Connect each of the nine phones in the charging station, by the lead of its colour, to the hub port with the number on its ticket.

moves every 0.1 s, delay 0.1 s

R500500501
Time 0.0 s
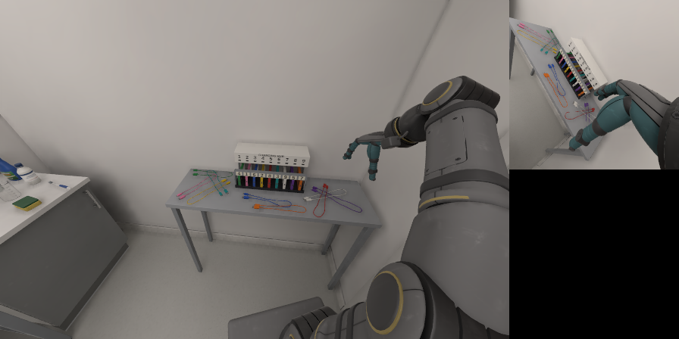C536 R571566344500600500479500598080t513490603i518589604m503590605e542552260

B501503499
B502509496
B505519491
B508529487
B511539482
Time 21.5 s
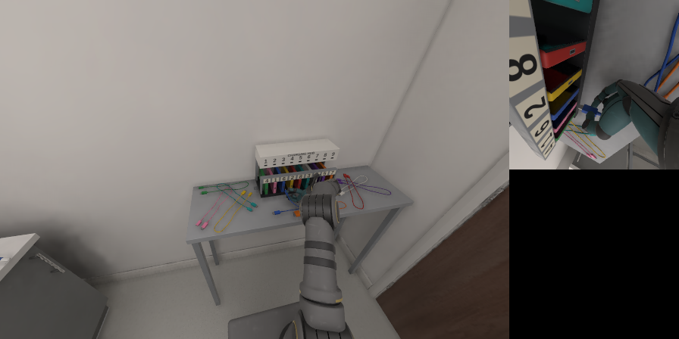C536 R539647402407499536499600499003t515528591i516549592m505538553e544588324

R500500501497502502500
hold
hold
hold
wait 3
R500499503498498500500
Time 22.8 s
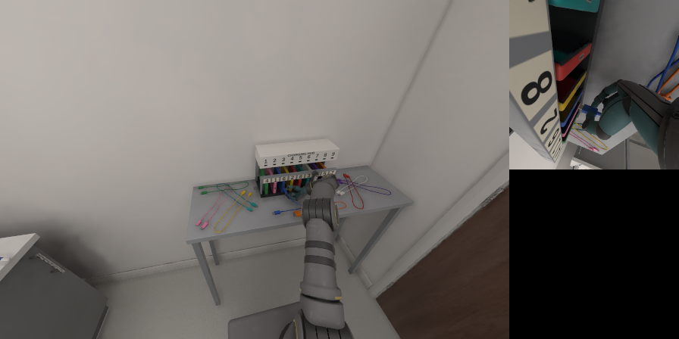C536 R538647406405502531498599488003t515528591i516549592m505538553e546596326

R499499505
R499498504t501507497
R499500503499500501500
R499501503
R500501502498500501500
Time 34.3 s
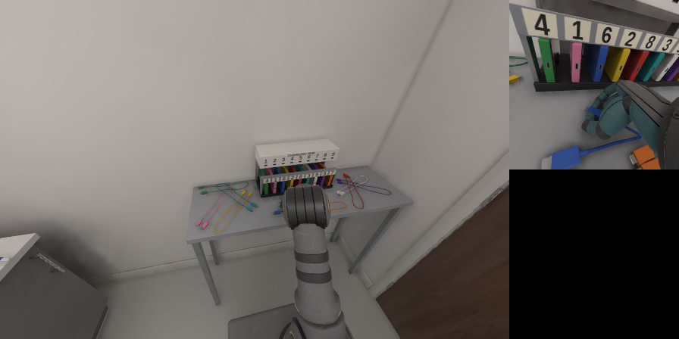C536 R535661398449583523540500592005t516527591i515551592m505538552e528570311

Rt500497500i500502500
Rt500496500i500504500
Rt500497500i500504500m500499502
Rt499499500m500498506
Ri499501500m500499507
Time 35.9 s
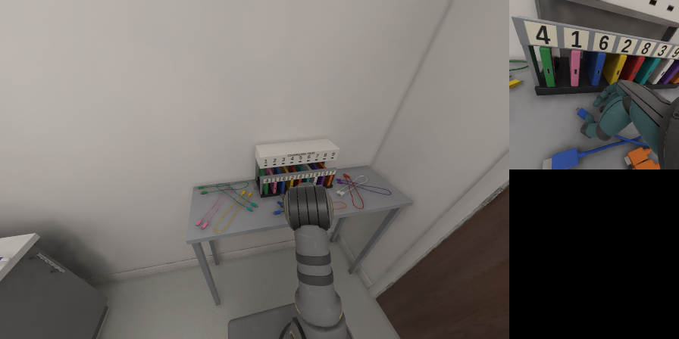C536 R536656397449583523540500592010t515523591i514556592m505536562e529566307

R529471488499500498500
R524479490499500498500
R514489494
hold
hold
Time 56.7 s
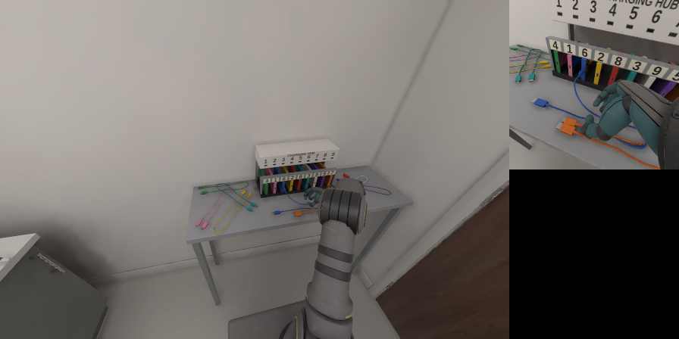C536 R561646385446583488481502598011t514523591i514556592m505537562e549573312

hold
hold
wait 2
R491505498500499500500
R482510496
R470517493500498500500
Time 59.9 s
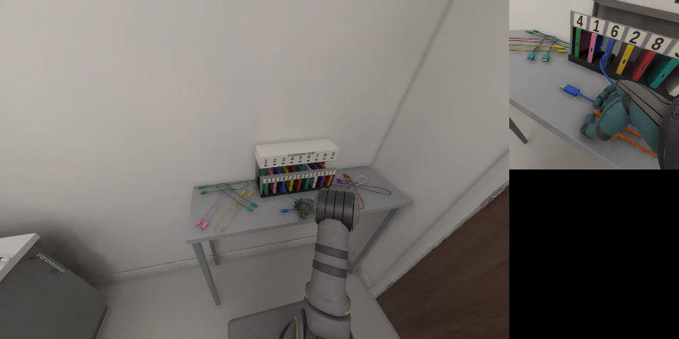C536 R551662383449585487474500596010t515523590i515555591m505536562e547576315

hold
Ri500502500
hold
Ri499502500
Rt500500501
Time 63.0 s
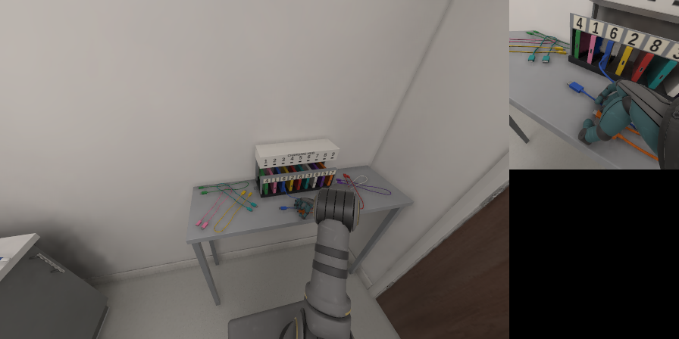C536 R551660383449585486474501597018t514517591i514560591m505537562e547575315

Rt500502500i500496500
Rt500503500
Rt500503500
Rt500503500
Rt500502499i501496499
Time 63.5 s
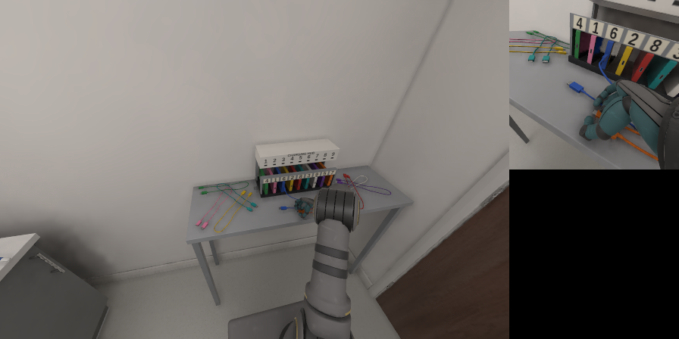C536 R551660383449585486474501597012t514521591i514556591m505537562e547575315

Rt500499500i500499500
Rt500502499i500497499
Rt500501501i499502501
Rt500501500
R500502501i500502501
R500504501
R500506500
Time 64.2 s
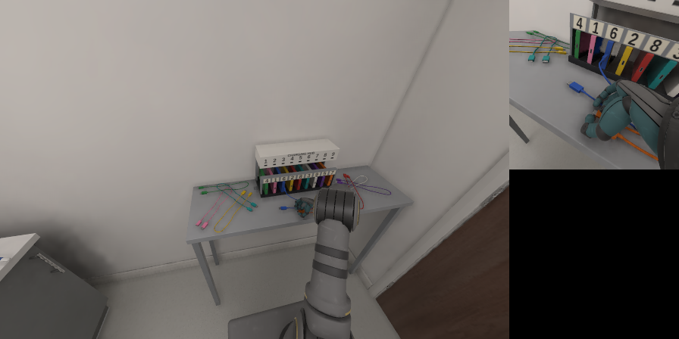C536 R551661383449585486474501597010t514523590i514556592m505537562e547576315

R500505500
hold
hold
Rt501501500i500498500
Rt500505500i500495500
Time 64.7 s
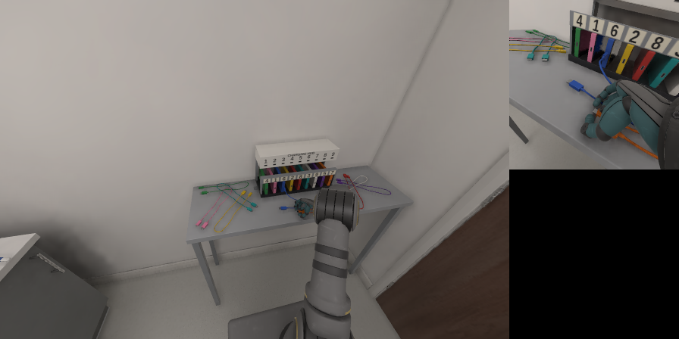C536 R551662383449585486474500597010t514523590i515555592m505537562e548576315

hold
Ri500495500
Ri500495500
Ri501495500
Rt500501500i501495500
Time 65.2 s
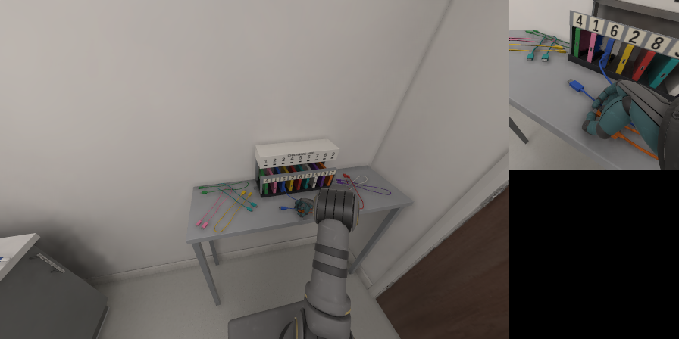C536 R551662383449585486474500597002t515528590i515550592m505536562e547576315

Rt500502500i501495500
Rt500503500i500500499
Rt500504500
Rt500504500i499501500
Rt500501499i500497499
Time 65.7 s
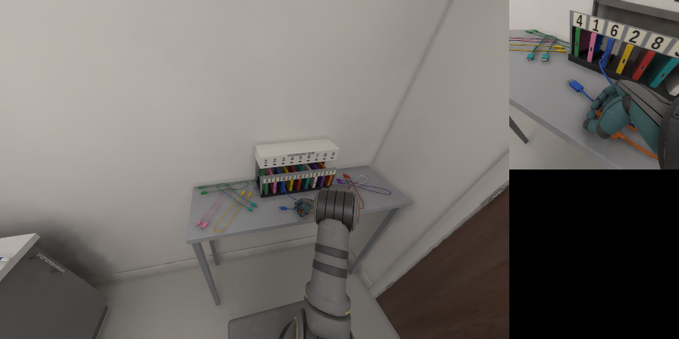C536 R551662383449585486474500597000t515531590i516548591m505537562e547576315

Rt500504497i501493497m500500498
Rt501508495i502489494m500500497
Rt501509495
R500498499i501493497m500500497
R500493500t501507497i500494497
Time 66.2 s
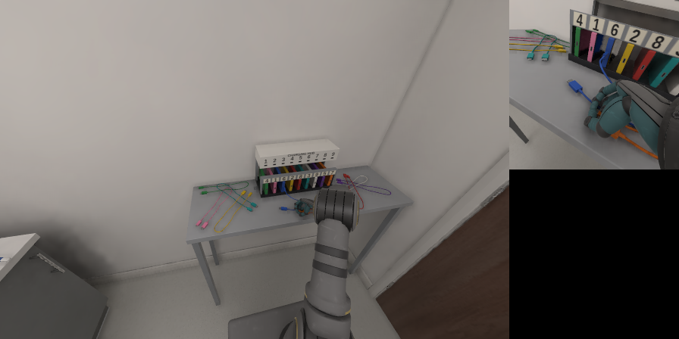C536 R551662383449585486474500597000t515534588i518542589m505537559e547576315

R501487501i500493497m500500497
R501487501t501508496
Rm500500497
Rt502509496i502492496
Rt502509495m500500498
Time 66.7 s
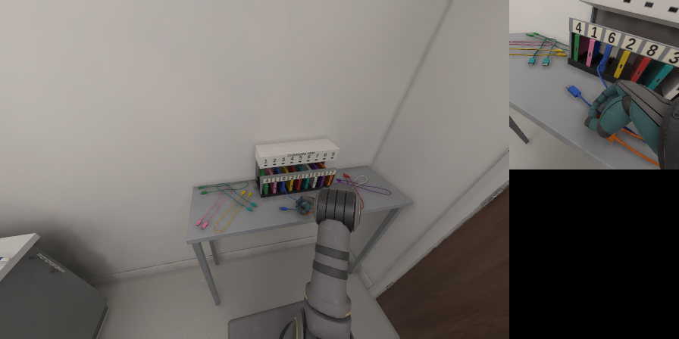C536 R552658383449585486474501597000t515534590i516542590m505537555e547574314

R500499500t501507497i501494497m500500498
R500497500t501503498i501499498m500500501
R500494500t500494500i499508500m500498503
R501489500t500489501i499514501m500498507
R503484501t499488502i498514502m500499506
R512479503t499492501i498509501m500501505
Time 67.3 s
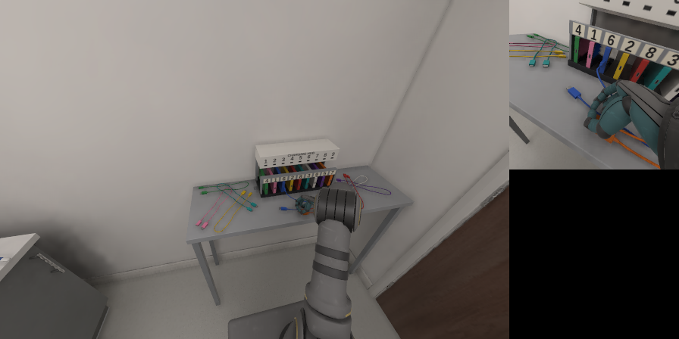C536 R552656383449585486474501597002t515528590i516551591m506535558e547573313

R520476506t500497500m500502503
R525478506
R523483506i500499500
R515490504500501500500i500499500
hold
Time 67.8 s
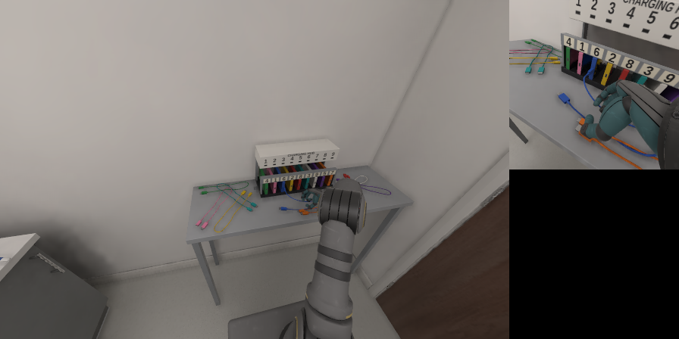C536 R560647385449585486474501596011t514523590i514556592m506537562e550574313

hold
hold
hold
R498505500
R497510500501501500500
R495517500
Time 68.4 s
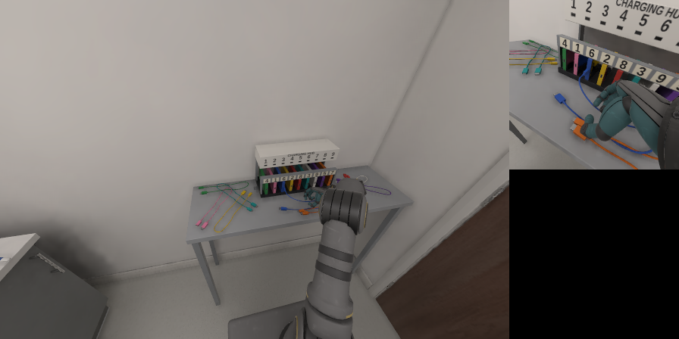C536 R561647385449585486475500597011t514523590i514556592m506537562e550574313

R494520500501502500500
R493523500500502501500
R493522500500503501500
R496520500
R498517500
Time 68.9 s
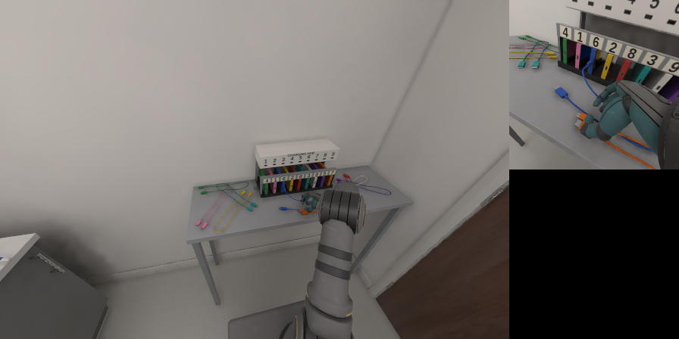C536 R558656385448584489478500598011t514523590i514556592m506537562e550576314

R500514500
R500511501
R500508500
R499508501t498500501
hold
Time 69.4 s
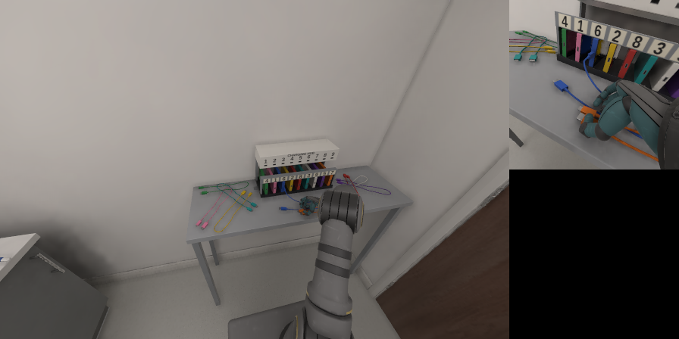C536 R558660386448584489478499598010t517523589i514556592m506537562e551578316

hold
Rt495499503
R499506500
Rt494498504
Rt493497504
R500501501t492497504
Rt492496504
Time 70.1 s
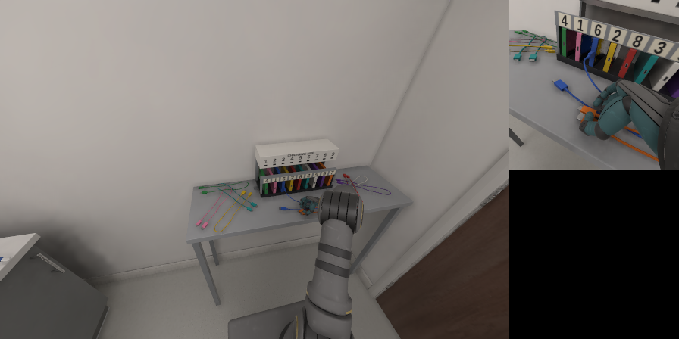C536 R558660386448585489478500598008t517525589i514556592m506537562e551578316

Rt492496504
Rt492496503
hold
Rt493494502i500502500
Rt492488501i499507500
Rt493485501i499508500
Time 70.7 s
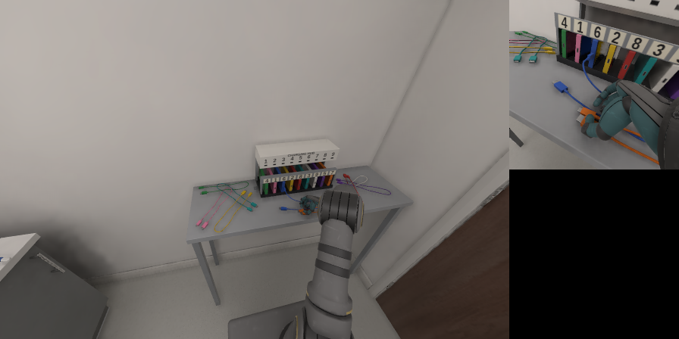C536 R558659386448585489478500598010t513523591i514557592m506537562e551578316

R500505500t493485501
Rt494487501
hold
Rt495492500
hold
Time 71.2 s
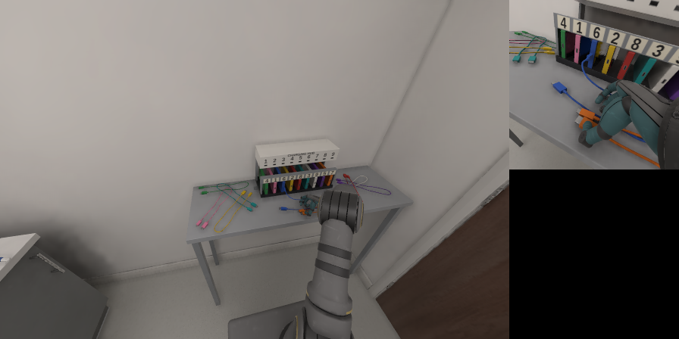C536 R558659386448585489478500598026t512512592i513564592m506537562e551578316

Rt496496499
hold
Rt497498499
R498505498t497499499
R498504498t498500499
Rt498501499
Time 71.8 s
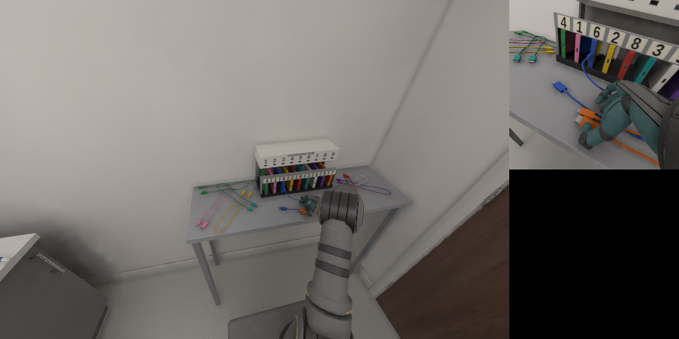C536 R558659386448585488478500598026t512511591i513564592m506537562e550578316

Rt499501499
Rt500501499
Rt501502499
Rt502501499
Rt503501499
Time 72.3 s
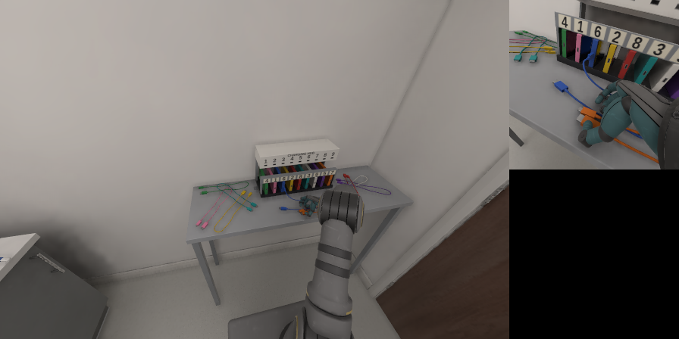C536 R558660386448585489478500598023t514514590i513564592m506537562e550578316

Rt501500500i500497500
Rt500505501i501495500
Rt499509501
Ri501495500
Rt498503501i500499500
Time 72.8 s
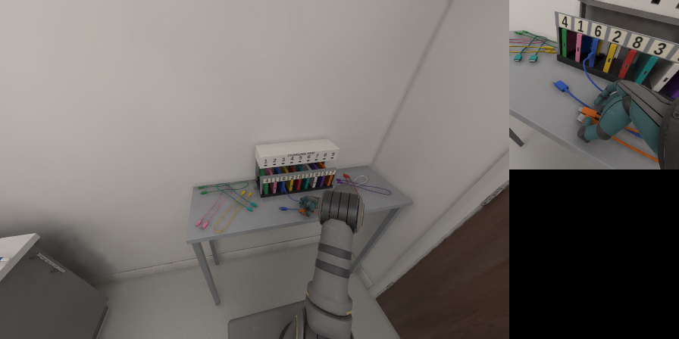C536 R558660386448584489478500598015t516520590i514559592m506537562e551578316

Rt498498500i500496499m500500499
Rt498502499i501492497m500500497
Rt499507497i502488495
Rt500508498i502489496m500500497
Rt500508498i501492498m500500497
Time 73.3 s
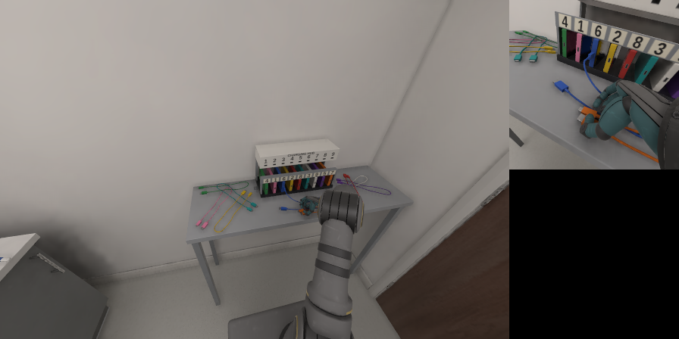C536 R558660386448585489478500598003t515526588i516548588m506537559e551578315

Rt499497502i498508504m500500502
Rt499494503m500500502
hold
R500502500t499495503m500500502
R500505500t499496502i500501500
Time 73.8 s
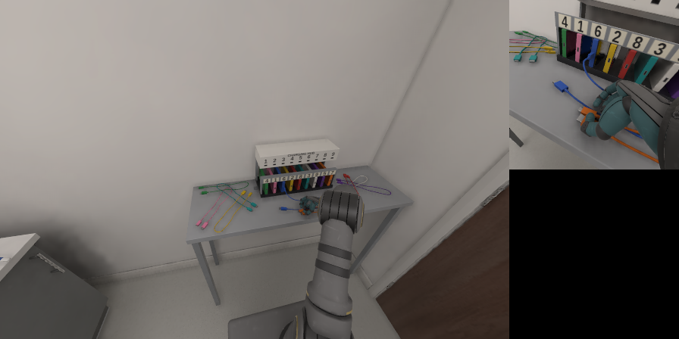C536 R558660386448584489478499598008t515525590i514555591m506537561e551578315

R500507500t499496502
R499508499t498496502
R499508499
Rt496495503
Rt495495504
hold
Rt494494504
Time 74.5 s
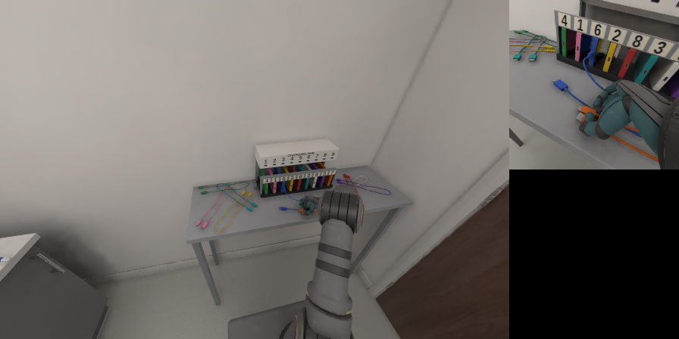C536 R558660386448585489478500598008t517525589i515555591m506536562e551578316

R499506500
R499501500t493494504
R499496499t493494504
R498494495496500499500t493494504
R497495491492500498500
R495496489489500498500t497497501
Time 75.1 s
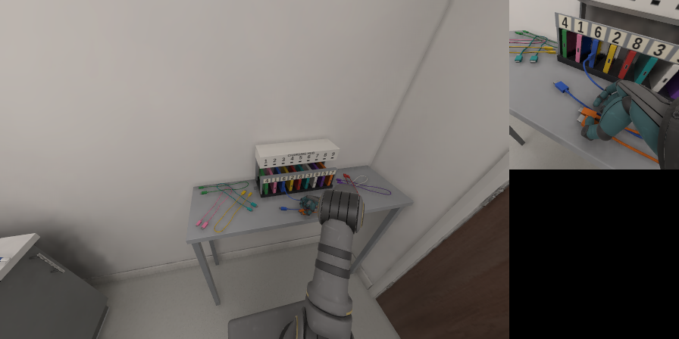C536 R557659384449585485478504598013t510520593i515555591m506536562e549576315

R495497489488500498500t500501499
R497498492t504504498
hold
hold
Rt502502499
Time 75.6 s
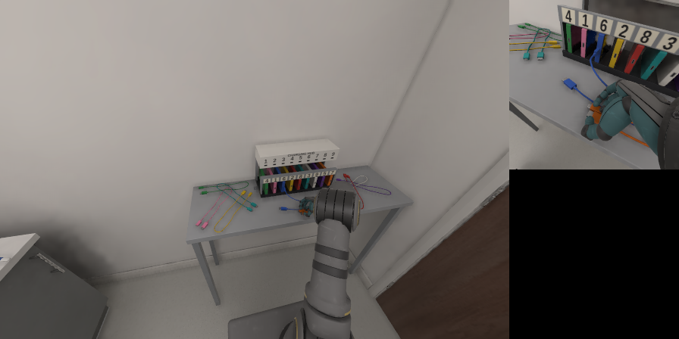C536 R556658381450583476479515597010t514523591i515555591m506536562e547575314

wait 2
R500502500
R500504500
R500505500
R499505500
R496503499
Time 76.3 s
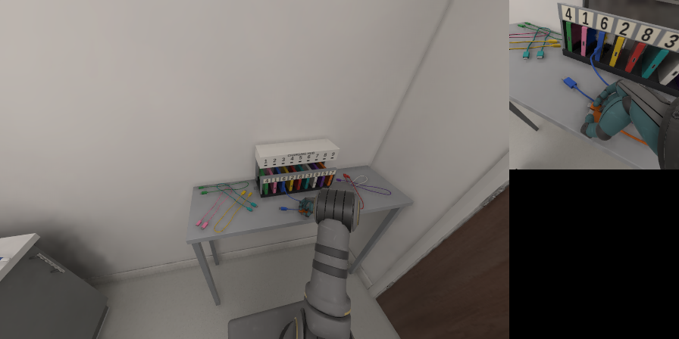C536 R556659381450583476478515597009t514524590i515555591m506536562e547576315

R493502498
R490501497
R490501498
R492501498i499501502
hold
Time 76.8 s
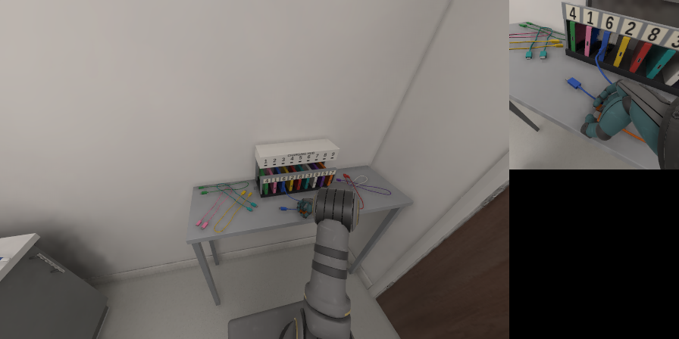C536 R553660380450583476479515597009t514524590i515555591m506536562e546574314

R499499500i500500501
R500499500499500500500i500500499
Ri500500499
hold
hold
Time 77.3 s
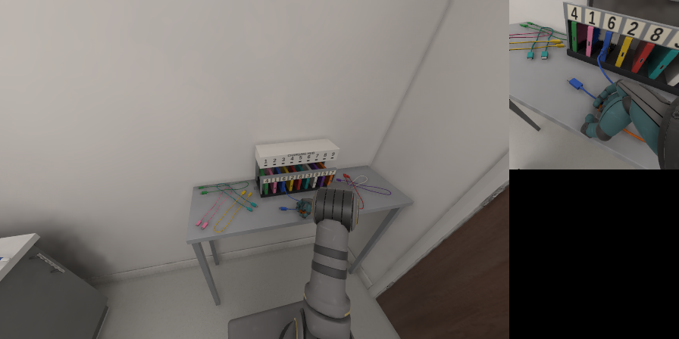C536 R553660380450583476479515596009t514524590i514555591m506536562e546574314

R504499502
R508497503
R512498504
R513499503
R510502502
R505505501
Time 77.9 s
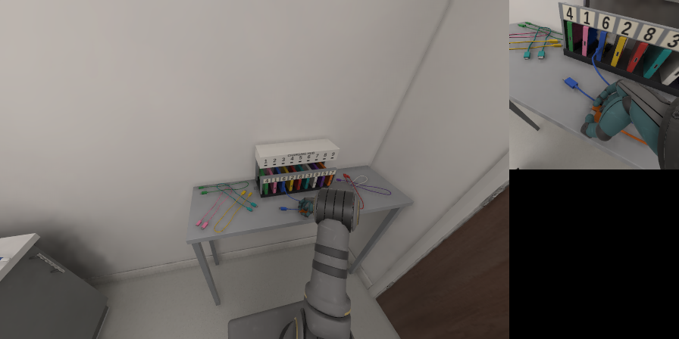C536 R556659381450583476478515596009t514524590i514555591m506536562e548576315

hold
hold
R497503499i499501502
R494503498i499502502
R491503497i499502503
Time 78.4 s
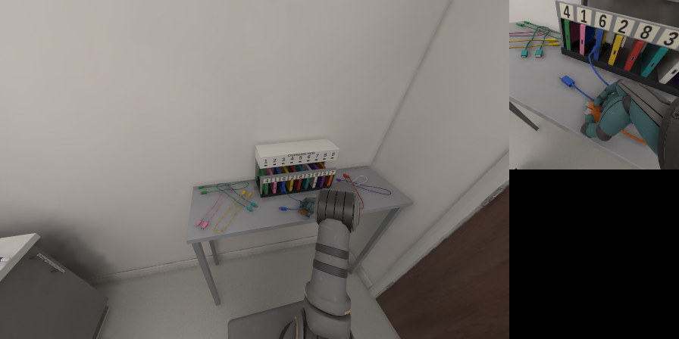C536 R557660381450583476479515597009t514524590i515554590m506536562e548576315

R490503497i499503503
R492503497
R495503498i499504503
hold
Ri499505503
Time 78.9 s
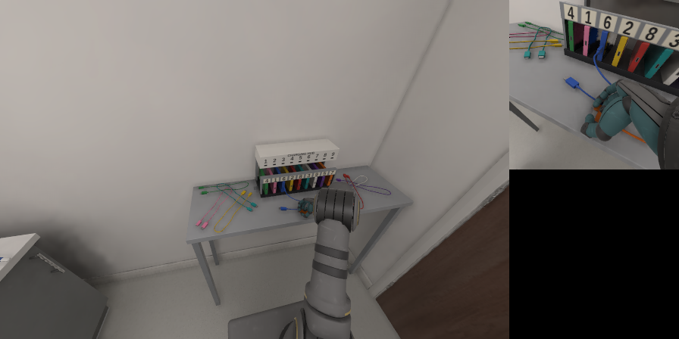C536 R554659380450583476479515597008t514524590i515553591m506536562e547575315

Ri499505503
hold
Ri498506503
hold
hold
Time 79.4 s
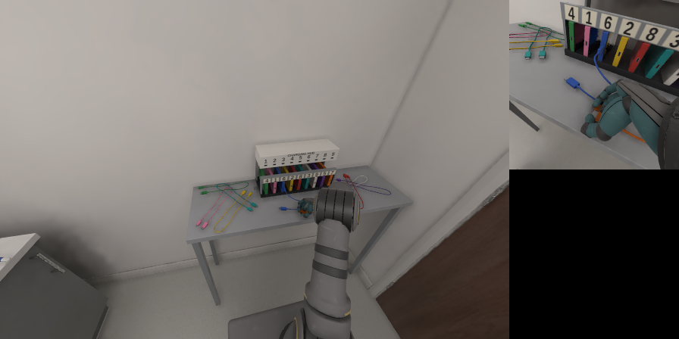C536 R554659380450583476479515597009t514524590i515554591m506536562e547575315

hold
Ri498506504
R500501500i498507504
R502497501
R506491503
R512485506
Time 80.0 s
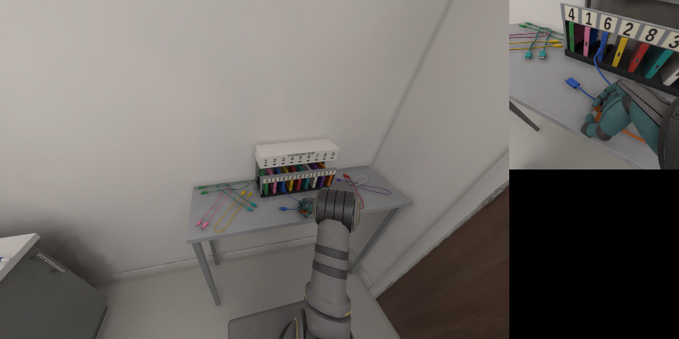C536 R555659380450583476479515597011t514524590i514558594m506536562e547575314

R514484507i500500499
R510489504i501496497
Ri501495497
hold
hold
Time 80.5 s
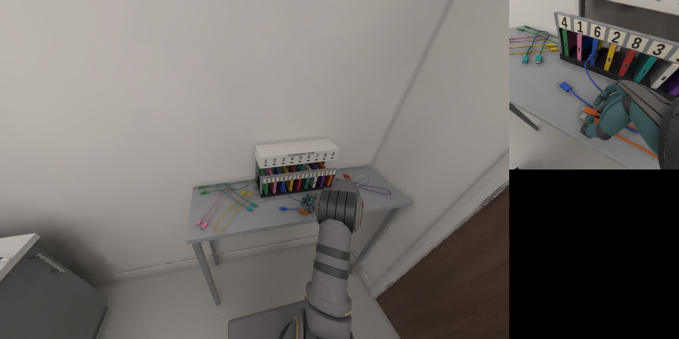C536 R559654382450583476478515596010t514523590i514557592m506536562e548575314

Ri502496501
hold
Ri502496501
Ri502496501
Ri501496501
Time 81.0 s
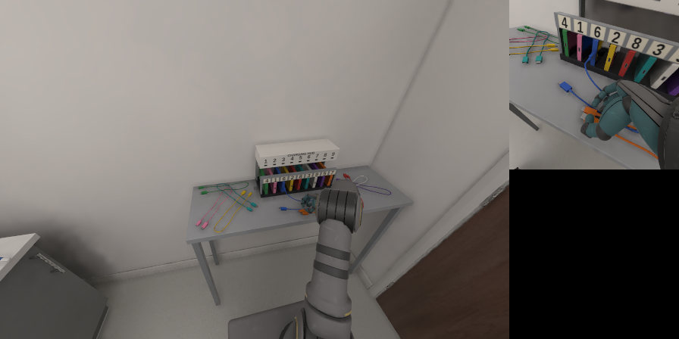C536 R559654382450583476479515596008t514524590i517552593m506536562e548575314

Ri501496501
Ri500496501
Ri500496501
Ri500496500
Ri500497501
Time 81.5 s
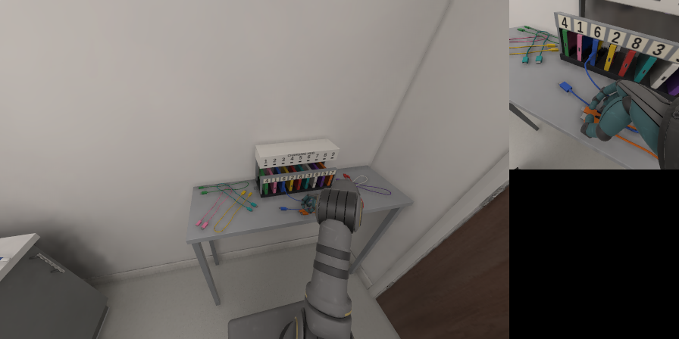C536 R559654382450583476479515596005t514524590i517546595m506536562e548575314

Ri500499501
Ri500500502
Ri500501502
Ri500502502
R500501500i500502502
R500502500i500502502
R501503500i500502502
Ri500502502
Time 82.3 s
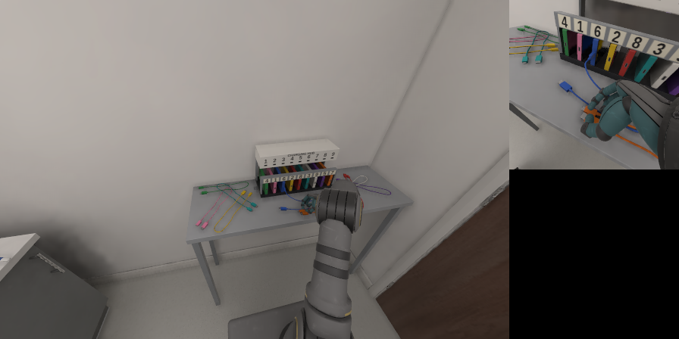C536 R559655382450583476479515596006t514524590i517548599m506536562e548575314

Ri500502502
R500501500i500502502
Ri500502502
Ri500502502
Ri500503502
Ri500503502
Ri500503502
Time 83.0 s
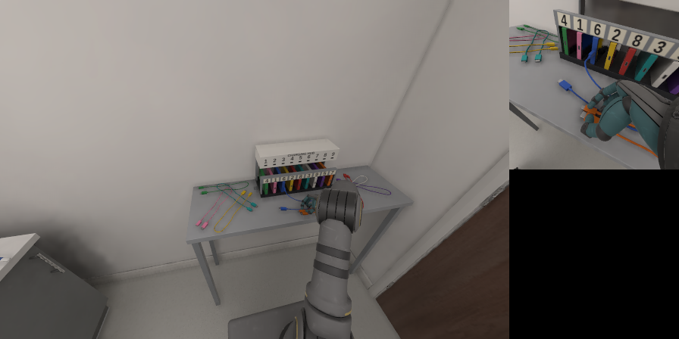C536 R559655382450583476479515596009t514524590i517554605m506536562e549576314

Ri500503501
R499503500i500503501
R498505501
R498505501
hold
R500501500
Ri501501501
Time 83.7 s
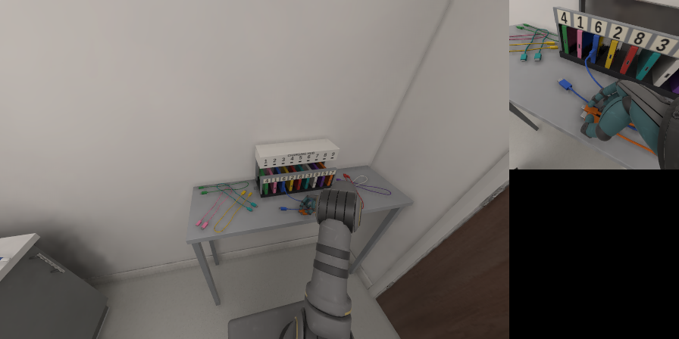C536 R559657382450583476479515596010t514524590i518556606m506536562e549576315

hold
Ri501502501
R500502500
R499503499i499503500
hold
R498503499i497504499
R495503498
R491503497
R488503497
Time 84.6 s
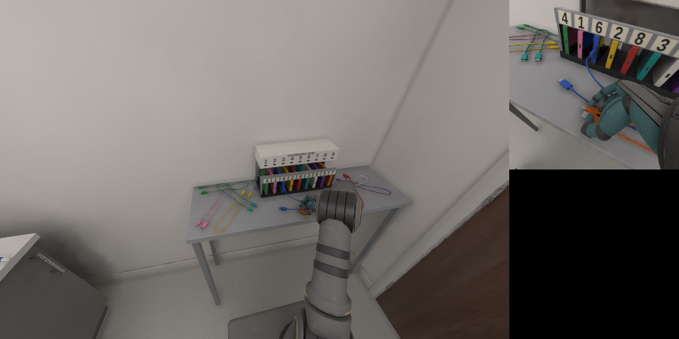C536 R558657382450583476479515597010t514524590i517557604m506536562e548575315

R487503497i499502501
hold
R496501499
hold
hold
